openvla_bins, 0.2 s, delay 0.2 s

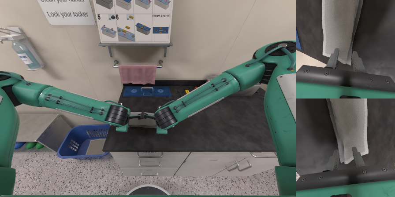R 67 149 572, 0 36 93, 8 -93 36, 35. L -120 140 579, 1 36 93, -9 93 -35, 35. Base. Head 0 41. Camera 539, 0 -75 -66

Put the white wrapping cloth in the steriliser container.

129 122 131 105 128 129 88 126 123 131 105 128 128 88 128 128 128 128 128
